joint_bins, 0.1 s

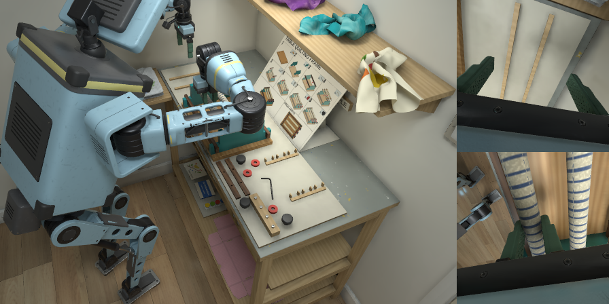R joints 120 32 -86 108 -88 96 6, 470 -120 140, -1 -3 -100, 94 -34 0, 25. L joints 128 30 -94 71 -83 92 -157, 624 216 171, 0 0 -100, 29 96 0, 110. Torso joints 369. Base. Camera -256 -940 992, 50 49 -71, 72 -69 3

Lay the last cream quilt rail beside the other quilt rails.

127 128 128 128 127 127 128 0 128 128 128 128 128 128 128 254 128 128 128 128
